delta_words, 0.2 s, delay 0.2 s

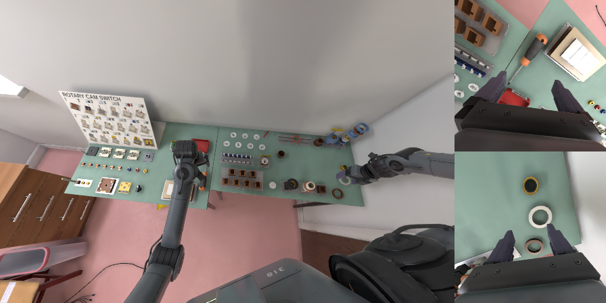R 606 763 171, -1 100 0, 94 1 -34, 67. L -143 695 211, 0 100 0, -94 0 -33, 94. Base. Camera 821, 0 92 39, 100 0 0

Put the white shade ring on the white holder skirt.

R right 29 down 18 away 5 ccw 11 L right 0 B500500500
